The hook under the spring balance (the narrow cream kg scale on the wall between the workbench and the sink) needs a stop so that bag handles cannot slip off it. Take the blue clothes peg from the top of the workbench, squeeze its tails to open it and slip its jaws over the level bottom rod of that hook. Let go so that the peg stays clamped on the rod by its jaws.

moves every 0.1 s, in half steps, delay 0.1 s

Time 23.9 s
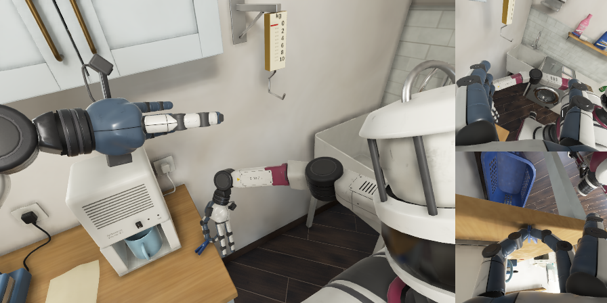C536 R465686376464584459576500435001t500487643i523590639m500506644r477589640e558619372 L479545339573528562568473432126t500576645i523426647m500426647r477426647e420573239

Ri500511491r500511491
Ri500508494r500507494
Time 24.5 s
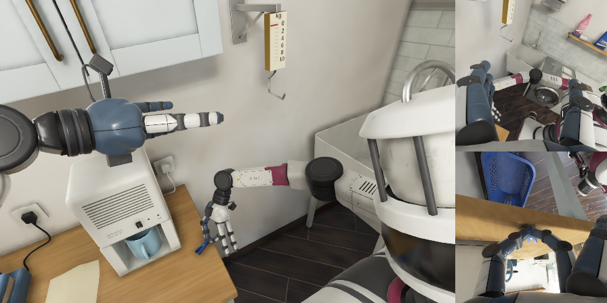C536 R465686376464584459576500435001t500487643i523602629m500506644r477601630e558619372 L479545339573528562568473432126t500576645i523426647m500426647r477426647e420573239

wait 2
R500496500
R500490500
R500480500
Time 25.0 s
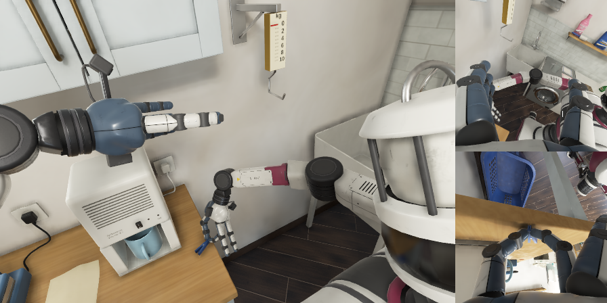C536 R465685376465584459576500435001t500487643i523602629m500506644r477601630e558619372 L479545339573528562568473432126t500576645i523426647m500426647r477426647e420573239

R501474498
R500470500
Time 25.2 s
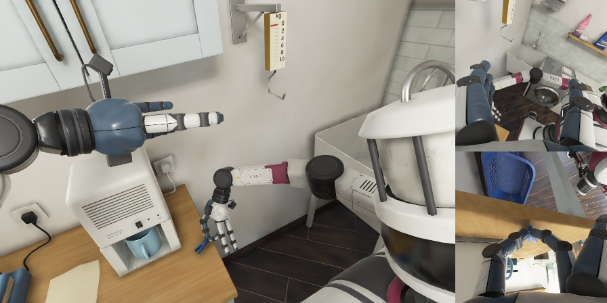C536 R465683375465584459576500435001t500487643i523602629m500506644r477601630e558618372 L479545339573528562568473432126t500576645i523426647m500426647r477426647e420573239

R500472500
R500478500
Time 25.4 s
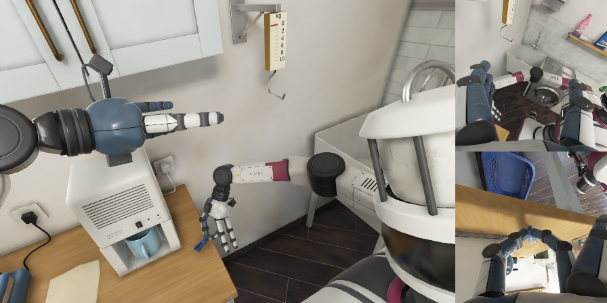C536 R465680376464584459576500435001t500487643i523602629m500506644r477601630e559616373 L479545339573528562568473432126t500576645i523426647m500426647r477426647e420573239

R500486500
R500492500
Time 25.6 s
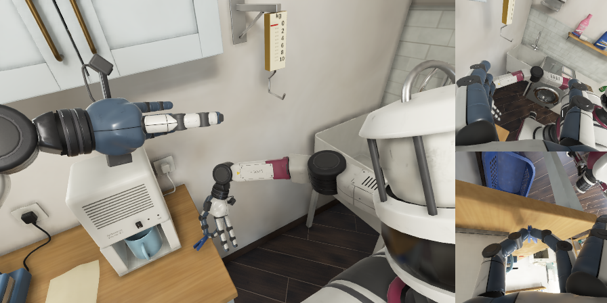C536 R465678375465584459576500435001t500487643i523602629m500506644r477601630e559614374 L479545339573528562568473432126t500576645i523426647m500426647r477426647e420573239

hold
hold
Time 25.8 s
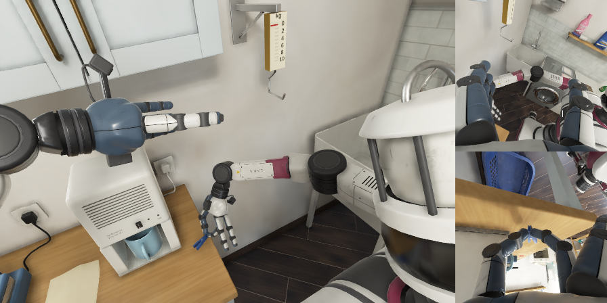C536 R465677375465584459576500435001t500487643i523602629m500506644r477601630e559614374 L479545339573528562568473432126t500576645i523426647m500426647r477426647e420573239

hold
R500494500
R502484501
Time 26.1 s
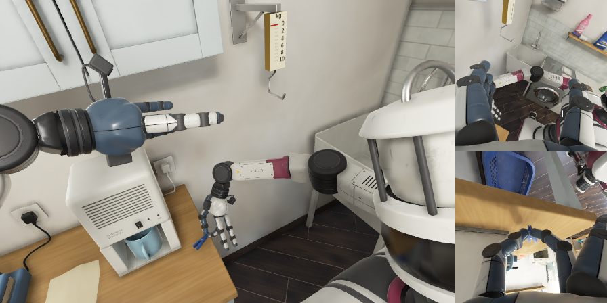C536 R465677375465584459576500435001t500487643i523602629m500506644r477601630e560614374 L479545339573528562568473432126t500576645i523426647m500426647r477426647e420573239

R504470502
R509460505502498501500
